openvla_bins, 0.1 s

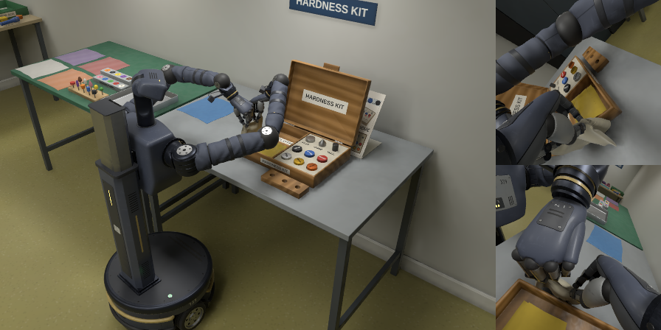R 36 -213 2135, -10 92 38, -76 -31 57, 0, tips 16 36 125, 17 51 125, 6 45 63, -10 43 56, -22 42 51. L -11 -182 2089, 17 74 65, -76 -32 56, 0, tips 15 -39 123, 17 -54 124, 7 -45 63, -11 -43 56, -22 -41 51. Base. Camera 1123, -1 -84 -55

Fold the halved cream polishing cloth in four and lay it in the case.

132 132 126 128 129 127 0 128 128 128 128 128 128 128 128 128 128 128 128 128 128 128 132 131 126 127 129 127 0 128 128 128 128 128 128 128 128 128 128 128 128 128 128 128 128 128 128
